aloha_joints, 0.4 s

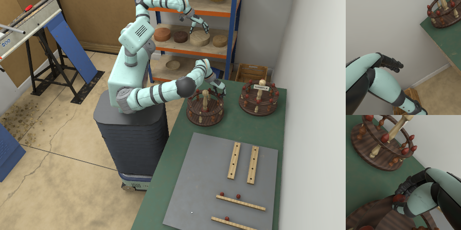R joints 121 36 -99 100 105 -97 143, 529 -17 986, 0 0 -100, 92 -39 0, 10, tips 13 27 104, 20 50 105, 5 50 105. L joints 62 127 -30 123 131 -74 52, 401 370 1147, 0 0 -100, -100 0 0, 81, tips 13 10 103, 18 -89 104, 3 -90 105. Torso joints 207. Base. Camera 452 -1070 2014, -12 65 -75, 99 10 -8
[1.079, 2.211, -0.521, 2.147, 2.288, -1.292, 0.909, 1.00, 0.013, 0.010, 0.103, 0.018, -0.089, 0.104, 0.003, -0.090, 0.105, 2.108, 0.624, -1.727, 1.738, 1.835, -1.688, 2.499, 0.13, 0.013, 0.027, 0.104, 0.020, 0.050, 0.105, 0.005, 0.050, 0.105, 0.207, 0.000, 0.000, 0.000]

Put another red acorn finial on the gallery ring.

[1.079, 2.212, -0.521, 2.148, 2.289, -1.292, 0.909, 1.00, 0.013, 0.010, 0.103, 0.018, -0.089, 0.104, 0.003, -0.090, 0.105, 2.121, 0.632, -1.721, 1.736, 1.852, -1.694, 2.489, 0.19, 0.013, 0.024, 0.104, 0.020, 0.052, 0.105, 0.005, 0.053, 0.105, 0.207, 0.000, 0.000, 0.000]
